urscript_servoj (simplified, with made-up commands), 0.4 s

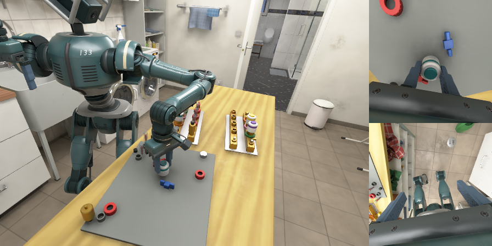R joints 122 27 -88 107 -58 97 -98, 347 -63 1152, 0 0 -100, 0 -100 0, 110. L joints 55 78 -58 109 -97 90 77, 393 402 909, 0 0 -100, 74 -67 0, 39. Torso joints 384. Base. Camera 870 473 1383, -85 -1 -52, -5 100 6
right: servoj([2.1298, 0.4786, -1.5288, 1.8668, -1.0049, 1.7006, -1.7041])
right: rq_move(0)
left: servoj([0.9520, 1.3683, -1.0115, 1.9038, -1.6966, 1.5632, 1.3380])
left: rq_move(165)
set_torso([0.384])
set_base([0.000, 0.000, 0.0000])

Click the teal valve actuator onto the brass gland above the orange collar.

right: servoj([2.1304, 0.4786, -1.5283, 1.8679, -1.0044, 1.7004, -1.7029])
left: servoj([0.9910, 1.4870, -0.9556, 1.9475, -1.5979, 1.6236, 1.2816])
left: rq_move(255)
set_base([0.000, 0.000, 0.0003])
